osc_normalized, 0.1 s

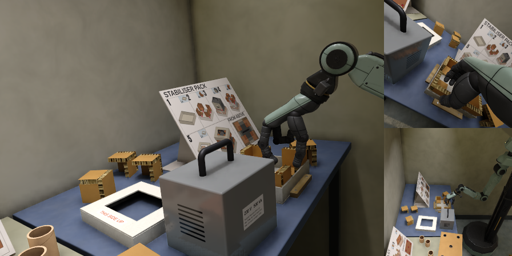R 542 238 96, -5 5 -100, 94 35 -3, 42, tips 19 26 149, 31 86 150, 8 87 150, -13 48 79. Base. Camera 58 786 354, 83 -51 -22, -54 -84 -10

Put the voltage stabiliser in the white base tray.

[-0.003, -0.004, 0.028, 0.000, 0.000, 0.000, 0.28, 0.000, 0.000, 0.000, 0.000, 0.000, 0.000, 0.000, 0.000, 0.000, 0.000, 0.000, 0.000, 0.000, 0.000, 0.000]
